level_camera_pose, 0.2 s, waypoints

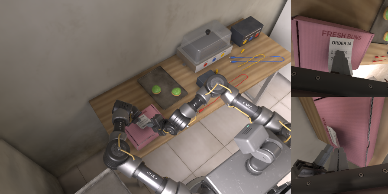R -46 1228 607, -62 68 38, 43 71 -56, 0. L -111 1243 646, 34 91 22, 73 -40 56, 0. Base. Camera 1362, -5 84 54, 100 6 0
R488807402438568538543571444000 L472811412534591522573460556000 B500500500

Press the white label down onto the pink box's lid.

R490815399438568538543571444000 L477816415534591522573460556000
